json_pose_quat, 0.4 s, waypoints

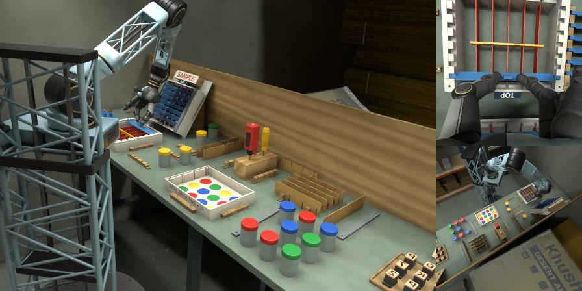R 660 -49 89, -24 31 -92, 70 71 5, 29, tips 0 -28 176, 30 124 158, 0 25 178, -30 120 161. Base. Camera -1079 -597 672, 93 7 -37, 10 -99 6
{"arm": {"position": [0.660, -0.049, 0.089], "rotation": [0.171, -0.367, -0.909, -0.099], "gripper": 0.029, "thumb": [0.000, -0.028, 0.176], "index": [0.030, 0.124, 0.158], "middle": [0.000, 0.025, 0.178], "ring": [-0.030, 0.120, 0.161]}, "base": [0.000, 0.000, 0.000]}

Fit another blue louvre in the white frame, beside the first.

{"arm": {"position": [0.694, -0.011, 0.125], "gripper": 0.030, "index": [0.030, 0.126, 0.156], "ring": [-0.030, 0.124, 0.157]}, "base": [0.000, 0.000, 0.001]}
